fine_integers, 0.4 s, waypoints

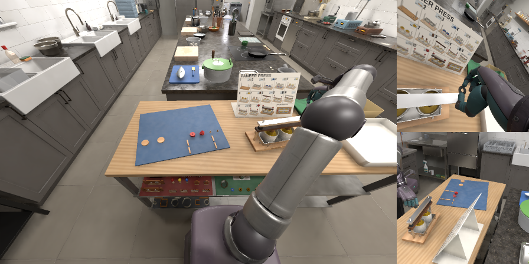R 579 -420 1092, 0 0 -100, 95 -30 0, 8, tips 18 30 106, 18 62 108, 6 44 67, -10 42 59, -22 41 53. Base. Head 0 48. Camera 21 152 1510, 67 0 -74, 0 -100 0
57928,-42029,109163,-25324,-18528,-5,838,1831,2977,10646,1828,6187,10808,632,4443,6693,-1034,4185,5872,-2177,4085,5328,0,0,0,-20,8362

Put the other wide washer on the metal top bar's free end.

57514,-46662,105665,-26070,-17531,-84,561,1827,3091,10544,1866,5804,10590,635,4451,6604,-950,4124,5930,-2144,4068,5354,-3,-65,1,-30,8360
